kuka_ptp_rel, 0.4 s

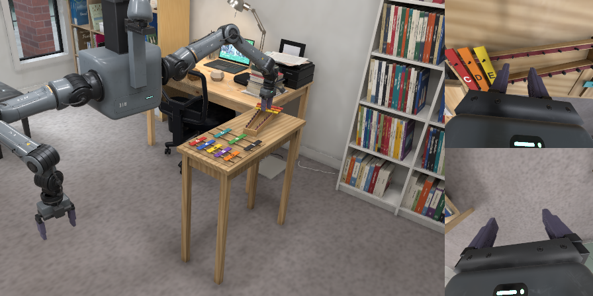R joints -21 87 9 111 -80 -7 110, 333 -507 854, 0 0 -100, 0 100 0, 94. L joints -5 115 -62 72 -28 42 -96, 161 823 899, -1 0 -100, 1 -100 0, 40. Torso joints 372. Base. Camera 1458 -890 1808, -60 63 -49, 70 71 6

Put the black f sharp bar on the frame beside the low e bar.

R: PTP_REL {A1 -0.02, A2 -0.02, A3 -0.05, A4 0.01, A5 0.06, A6 -0.04, A7 -0.01}
L: PTP_REL {A1 -3.31, A2 8.98, A3 6.39, A4 20.88, A5 4.15, A6 -10.39, A7 -13.80}
